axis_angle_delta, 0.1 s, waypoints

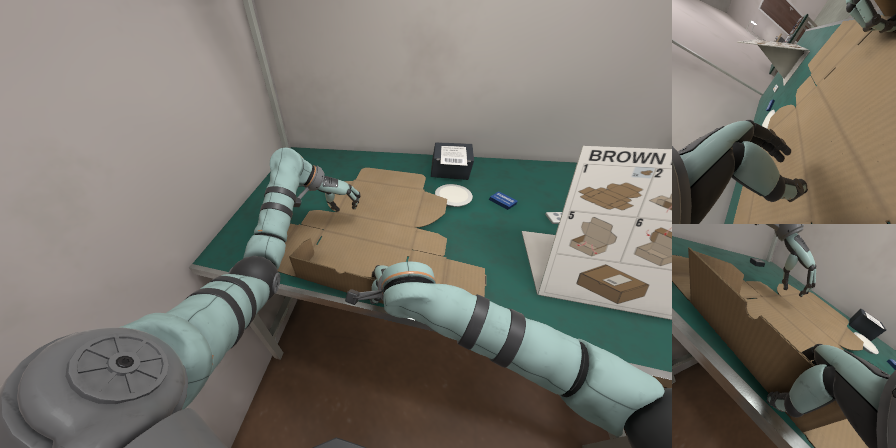R 436 189 795, -15 21 -96, 91 40 -5, 11, tips 13 29 104, 18 61 105, 3 44 103. L 626 376 838, 23 -7 -97, -51 84 -18, 35, tips 13 -15 105, 18 -62 105, 3 -63 105. Base. Head 34 35. Camera 168 50 1312, 56 45 -69, 54 -83 -11

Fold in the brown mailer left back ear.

right position: -0.4 0.0 -1.0; rotation: 0.34 0.93 -0.13 0.9; gripper: 0.0; thumb: 0.0 0.7 -0.2; index: 0.0 -0.1 0.0; middle: 0.0 -0.5 0.1
left position: -0.5 2.2 0.7; rotation: 0.28 0.20 -0.94 4.3; gripper: 2.7; thumb: 0.0 -0.4 0.0; index: 0.0 0.5 0.0; middle: 0.0 0.5 0.0
base: 0.0 0.0 0.0
head: -1.0 0.0
